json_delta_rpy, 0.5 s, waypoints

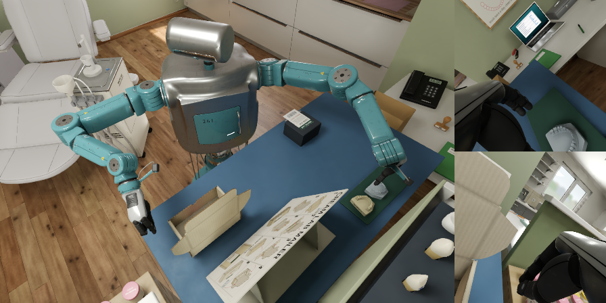R 562 -301 141, 34 16 -93, 94 -6 34, 0, tips 14 39 124, 18 50 125, 6 43 73. L 565 510 112, 0 0 -100, 40 -92 0, 84, tips 15 3 125, 21 -96 126, 4 -96 126. Base. Camera 936 -109 898, -62 11 -77, 24 97 -6

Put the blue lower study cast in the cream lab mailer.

{"right": {"position": {"x": 0.0, "y": 0.0, "z": 0.1}, "thumb": {"thumb_x": 0.2, "thumb_y": 3.4, "thumb_z": -0.9}, "index": {"index_x": -0.3, "index_y": 2.4, "index_z": -0.1}, "middle": {"middle_x": 0.0, "middle_y": 0.0, "middle_z": 0.4}}, "left": {"position": {"x": -8.0, "y": -2.4, "z": -71.6}, "rotation": {"roll": 0.0, "pitch": 0.0, "yaw": 0.4}, "grip": 0.74, "thumb": {"thumb_x": 0.1, "thumb_y": -11.0, "thumb_z": 1.5}, "index": {"index_x": -0.1, "index_y": 6.8, "index_z": 1.0}, "middle": {"middle_x": 0.0, "middle_y": 4.2, "middle_z": 0.0}}}
